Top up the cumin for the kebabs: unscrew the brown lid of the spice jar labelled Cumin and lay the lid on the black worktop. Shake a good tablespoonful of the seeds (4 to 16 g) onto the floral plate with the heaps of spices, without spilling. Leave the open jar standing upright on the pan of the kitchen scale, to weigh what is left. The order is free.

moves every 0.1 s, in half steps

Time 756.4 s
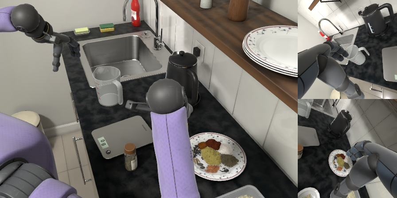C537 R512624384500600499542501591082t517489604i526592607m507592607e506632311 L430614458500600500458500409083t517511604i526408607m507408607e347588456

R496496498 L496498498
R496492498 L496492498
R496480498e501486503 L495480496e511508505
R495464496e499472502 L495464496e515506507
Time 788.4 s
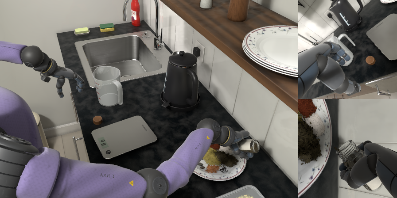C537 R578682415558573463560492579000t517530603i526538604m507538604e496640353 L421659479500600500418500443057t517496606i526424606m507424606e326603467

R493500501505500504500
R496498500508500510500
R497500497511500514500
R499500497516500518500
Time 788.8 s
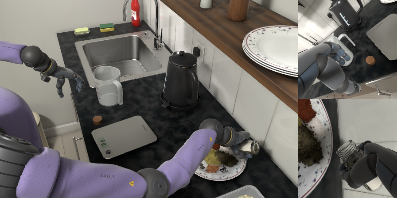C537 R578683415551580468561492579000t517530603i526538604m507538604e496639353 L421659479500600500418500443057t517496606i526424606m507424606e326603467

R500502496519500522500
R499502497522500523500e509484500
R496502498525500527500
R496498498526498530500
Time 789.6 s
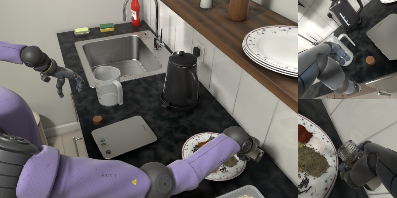C537 R577686416516599498564491576000t517530603i526538604m507538604e499634353 L421659479500600500418500443057t517496606i526424606m507424606e326603467

R495496497513500515500
R496494498510500511500
R495496497506500507500
hold
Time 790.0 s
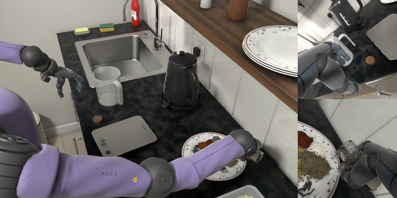C537 R577686416509599504565491575000t517530603i526538604m507538604e499632355 L421659479500600500418500443057t517496606i526424606m507424606e326603467

hold
R496494498
hold
hold
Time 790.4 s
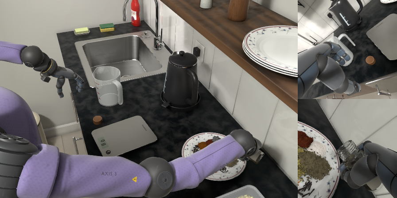C537 R577686416509599504565491575000t517530603i526538604m507538604e499632355 L421659479500600500418500443057t517496606i526424606m507424606e326603467

R481488502502498505500
R467482509504496511500
R457476513507496514500
R446474517508494517500
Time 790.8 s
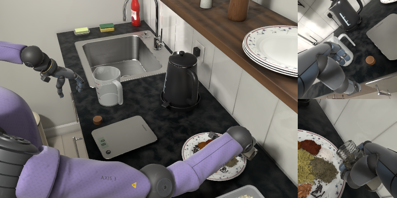C537 R570683419500600508564494577000t517530603i526538604m507538604e499634352 L421659479500600500418500443057t517496606i526424606m507424606e326603467

R435470521510492520500
R427466526512492526500
R418462530513490528500
R412462532514488531500
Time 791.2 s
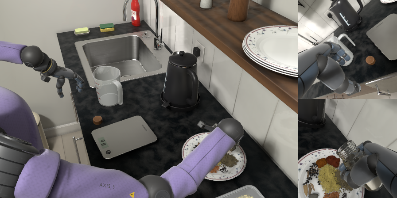C537 R554676426481597516559498581000t517530603i526538604m507538604e498638347 L421659479500600500418500443057t517496606i526424606m507424606e326603467

R409466535515488534500
R406470536517488534500
R404478535517488534500
R402484536516488536500
